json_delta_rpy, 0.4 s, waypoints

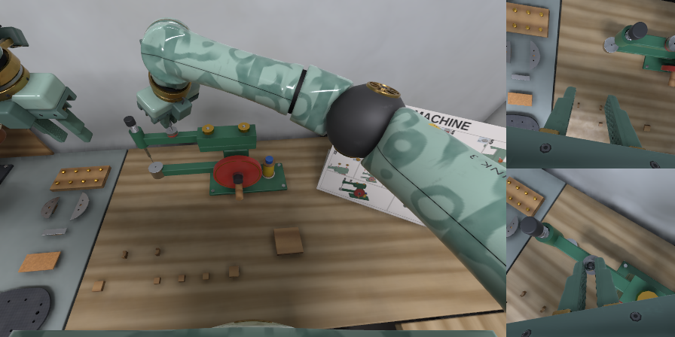R 531 197 270, 31 36 -88, 77 -64 1, 12. L 428 336 322, 21 0 -98, 0 -100 0, 37. Base. Head 0 52. Camera 129 1 604, 61 0 -79, 0 -100 0

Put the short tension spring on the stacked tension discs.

{"right": {"position": {"x": 0.5, "y": 2.4, "z": -0.1}, "rotation": {"roll": -0.2, "pitch": 0.2, "yaw": 0.1}, "grip": 0.00}, "left": {"position": {"x": -0.4, "y": -0.4, "z": 0.2}, "rotation": {"roll": 0.1, "pitch": 0.0, "yaw": 0.0}}, "base": {"forward": -0.1, "left": 0.0, "turn_left": 0.0}}
